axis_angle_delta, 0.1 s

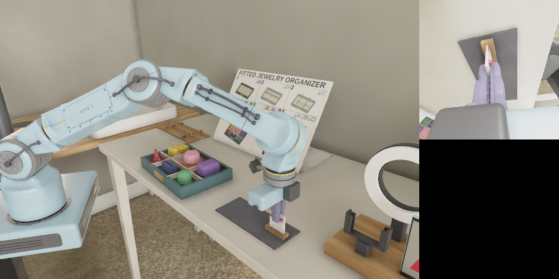R 671 -282 52, 0 -1 -100, -87 -49 0, 2. Camera 443 -840 481, 13 92 -37, 99 -16 -5

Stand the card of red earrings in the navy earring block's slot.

position: 0.0 0.0 0.7; gripper: 0.0
